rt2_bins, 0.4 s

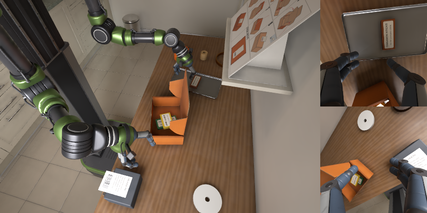R 472 -289 219, 41 10 -91, -52 -79 -32, 73, tips 0 -45 146, 12 44 146, -12 44 146. L 515 258 103, 4 13 -99, 94 -34 0, 64, tips 0 39 145, 12 -42 147, -12 -41 147. Base. Camera 623 -503 812, -20 57 -80, 96 28 -4

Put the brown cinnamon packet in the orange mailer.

0 128 128 128 128 128 128 109 128 128 128 128 128 128 128 128 128 166 156 117 128 128 156 138 128 131 129 128 130 128 128 129 128 128 128 128
